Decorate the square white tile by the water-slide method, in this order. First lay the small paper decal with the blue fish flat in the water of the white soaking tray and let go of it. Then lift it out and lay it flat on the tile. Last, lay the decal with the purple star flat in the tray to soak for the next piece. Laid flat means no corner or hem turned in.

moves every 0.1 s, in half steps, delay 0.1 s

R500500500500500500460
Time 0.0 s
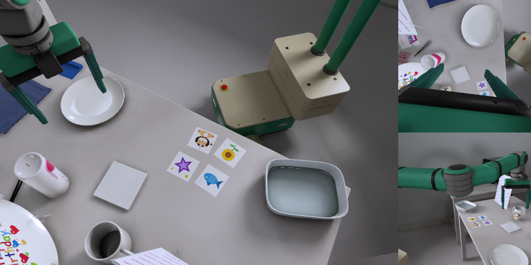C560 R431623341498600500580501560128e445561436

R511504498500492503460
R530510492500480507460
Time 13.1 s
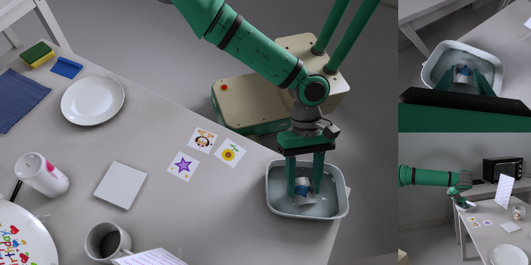C560 R569676305509578438401500485057e486577390

R500478500e498478496
R500468500
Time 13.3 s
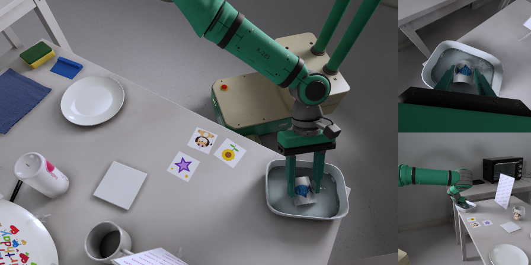C560 R569675305509578438401500485057e486576390

R500460500
R498456499
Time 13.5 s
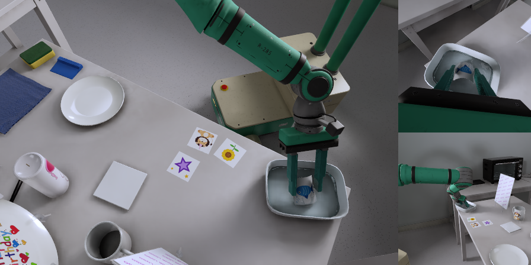C560 R569671306509578438401500485057e486573390

R500460500
R500464500
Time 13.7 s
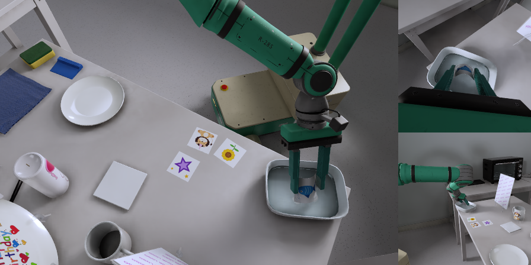C560 R569666305509578438401500485057e485568390

R500478500
hold
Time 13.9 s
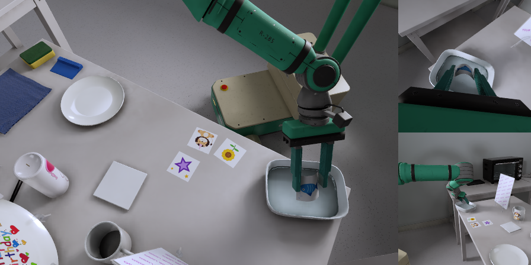C560 R569663305509578438401500485057e484566390

hold
hold
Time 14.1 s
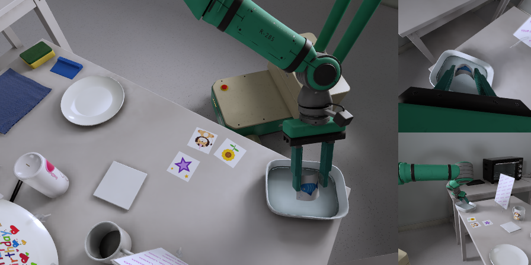C560 R568663305509578438401500485057e484566390

hold
hold
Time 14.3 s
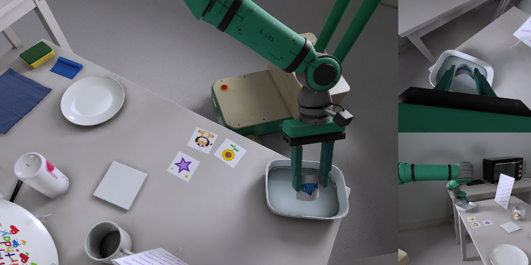C560 R569663305509578438401500485057e484566390

hold
R503500500
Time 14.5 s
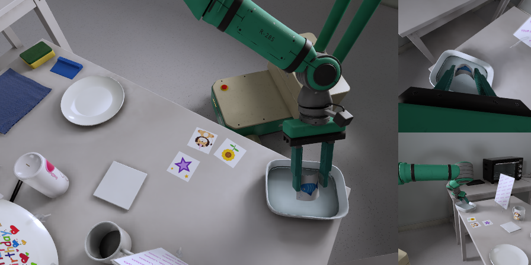C560 R569663305509578438401500485057e484566390

hold
hold
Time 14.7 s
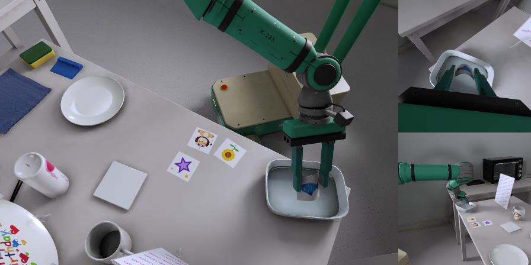C560 R569663305509578438401500485057e485566390

hold
hold
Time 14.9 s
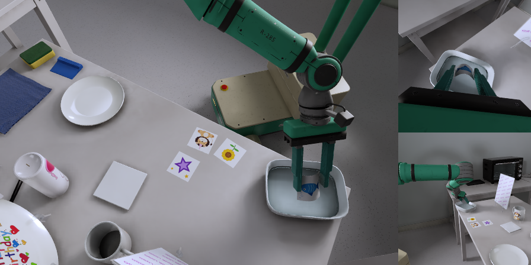C560 R569663305509578438401500485057e485566390

R482484502
R464468502
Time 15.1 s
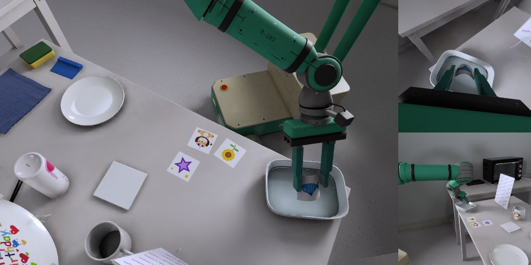C560 R569663305509578438401500485057e485566390

R444466503500504500500
R433472505500506500500
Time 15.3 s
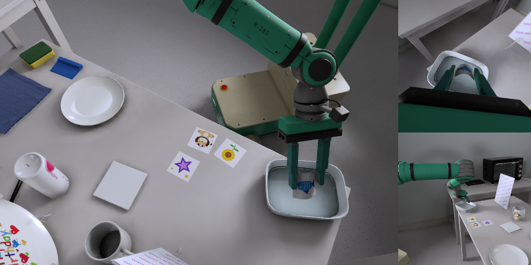C560 R564659306509578438401500485057e482563392

R423482505498508499500
R419492504498508499500e455482537
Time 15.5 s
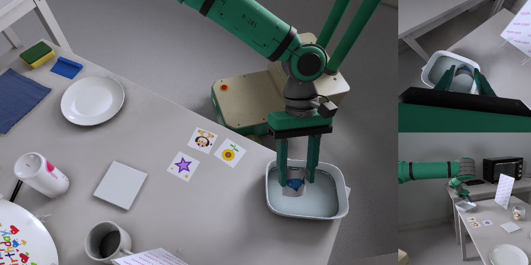C560 R554656306507578437401500489057e474560397

R418498506500510500500e460484536
R419498504500510500500
